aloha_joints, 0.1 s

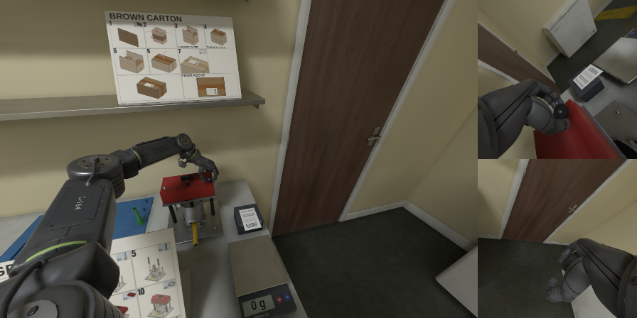R joints 128 68 -108 119 82 -74 52, 494 -270 434, 0 0 -100, 100 0 0, 17, tips 14 19 90, 14 60 91, 5 37 63, -9 34 55, -18 33 50. L joints 91 65 -102 61 128 -61 -64, 567 451 252, -2 2 -100, -67 74 2, 26, tips 14 -20 104, 21 -58 106, 6 -59 106, -8 -34 48, -18 -34 43. Torso joints 820. Base. Head 30 31. Camera 133 45 713, 74 43 -52, 50 -87 0
[1.592, 1.130, -1.788, 1.056, 2.237, -1.067, -1.112, 0.32, 0.014, -0.020, 0.104, 0.021, -0.058, 0.106, 0.006, -0.059, 0.106, -0.008, -0.034, 0.048, -0.018, -0.034, 0.043, 2.230, 1.185, -1.891, 2.068, 1.426, -1.297, 0.901, 0.21, 0.014, 0.019, 0.090, 0.014, 0.060, 0.091, 0.005, 0.037, 0.063, -0.009, 0.034, 0.055, -0.018, 0.033, 0.050, 0.820, 0.000, 0.000, 0.000, 0.522, 0.548]

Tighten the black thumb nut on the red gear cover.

[1.728, 1.269, -1.945, 1.417, 1.768, -0.726, -0.204, 0.37, 0.014, -0.017, 0.104, 0.020, -0.060, 0.106, 0.006, -0.060, 0.105, -0.008, -0.035, 0.048, -0.018, -0.034, 0.043, 2.227, 1.184, -1.893, 2.070, 1.421, -1.294, 0.904, 0.20, 0.014, 0.019, 0.090, 0.014, 0.060, 0.091, 0.005, 0.037, 0.063, -0.009, 0.034, 0.056, -0.018, 0.033, 0.051, 0.822, 0.000, 0.000, 0.000, 0.520, 0.549]
